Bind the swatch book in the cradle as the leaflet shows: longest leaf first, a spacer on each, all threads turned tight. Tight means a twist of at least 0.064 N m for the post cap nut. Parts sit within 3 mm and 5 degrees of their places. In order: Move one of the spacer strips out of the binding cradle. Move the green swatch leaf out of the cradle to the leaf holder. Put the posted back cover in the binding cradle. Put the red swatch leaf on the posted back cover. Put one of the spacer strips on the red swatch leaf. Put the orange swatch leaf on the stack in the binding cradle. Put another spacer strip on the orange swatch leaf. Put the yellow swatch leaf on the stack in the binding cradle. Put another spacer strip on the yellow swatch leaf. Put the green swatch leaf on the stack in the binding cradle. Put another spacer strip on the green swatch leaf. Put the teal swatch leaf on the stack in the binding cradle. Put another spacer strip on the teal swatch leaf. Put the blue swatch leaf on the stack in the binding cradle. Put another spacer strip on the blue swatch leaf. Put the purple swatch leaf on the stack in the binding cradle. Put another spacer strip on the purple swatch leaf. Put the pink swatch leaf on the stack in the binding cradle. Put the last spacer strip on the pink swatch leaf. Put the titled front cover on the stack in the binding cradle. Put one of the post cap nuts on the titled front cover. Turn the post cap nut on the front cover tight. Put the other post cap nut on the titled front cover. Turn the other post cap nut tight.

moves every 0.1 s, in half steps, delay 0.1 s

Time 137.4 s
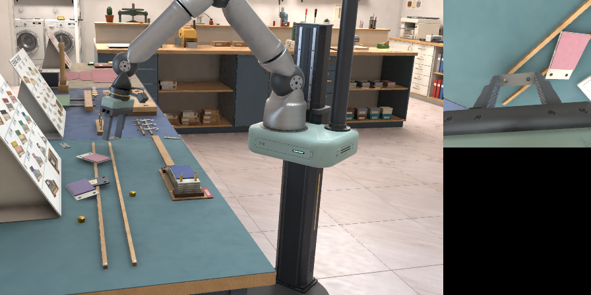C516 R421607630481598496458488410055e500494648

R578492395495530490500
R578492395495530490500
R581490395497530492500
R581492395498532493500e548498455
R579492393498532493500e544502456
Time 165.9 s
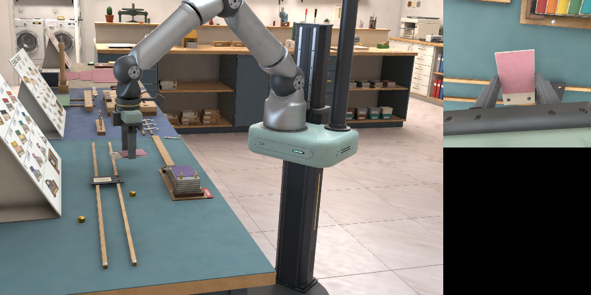C516 R443606584499600501548501412055e504500631

R589490433500414497500
R589490433500414497500
R586490433501414499500
R585490434500416500500
R580492438500422500500
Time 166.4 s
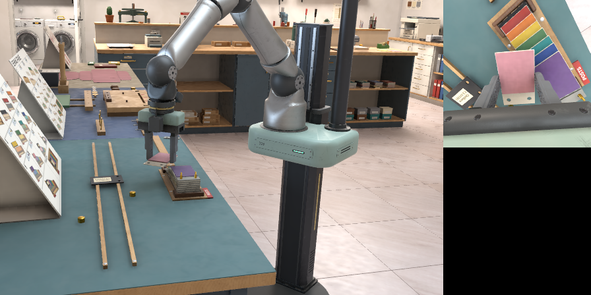C516 R467603565499600501597501478055e511497628

R561492456501440499500
R539496471501462499500
R518498484499482499500
hold
R500500500500500500500
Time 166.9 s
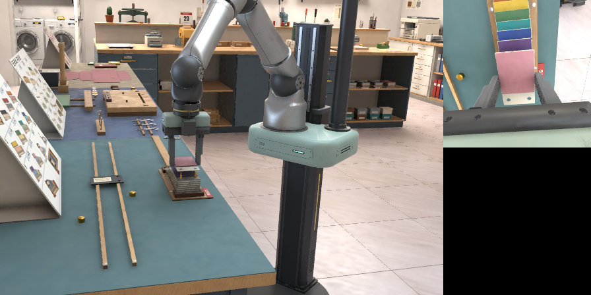C516 R482601554499600501597500526055e514497625

hold
R500502500
R500510500
R500520500
R500524500
R500522500
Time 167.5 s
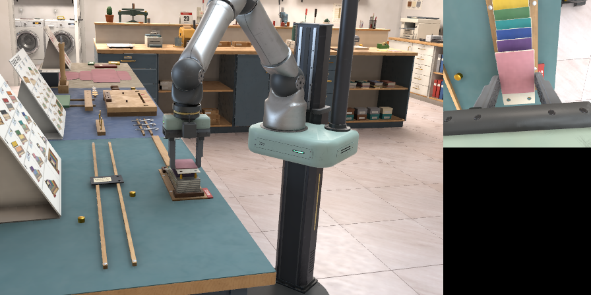C516 R482603554499600501597500526055e514498624

R500514500
R500506500500500500510
hold
hold
hold
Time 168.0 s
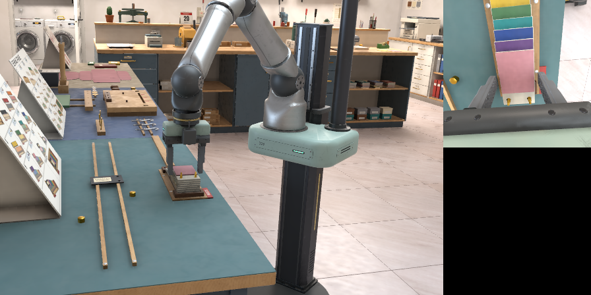C516 R482607554499600501597500526065e513500623

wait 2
R499484510
R496470524500502500500
R490476560500504500500
R484492595500508500500
R480500617499510499500
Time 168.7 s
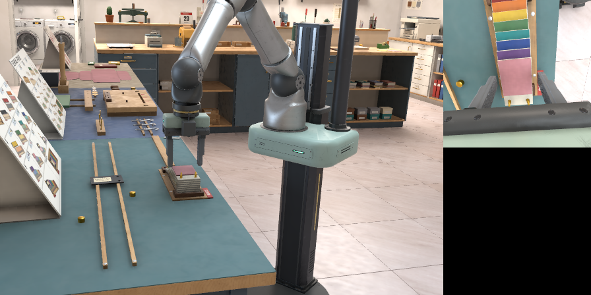C516 R481603560499600501597501524065e514495628

R479506621500508500500
R479510621500508500500
R482510621500510500500
R481508622501510499500
R481508622501510499500
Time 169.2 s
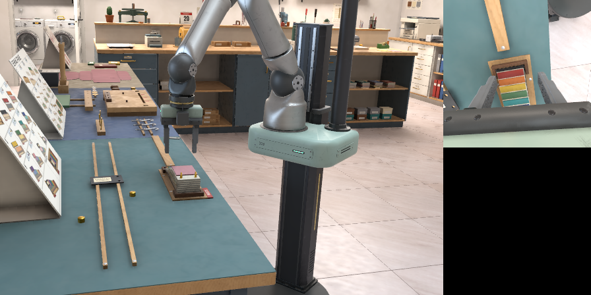C516 R476604593499600500599501516065e516484646

R481508622500510500500
R481510622500508500500
R479510621500508500500
R479510621500510500500
R481508622500510500500
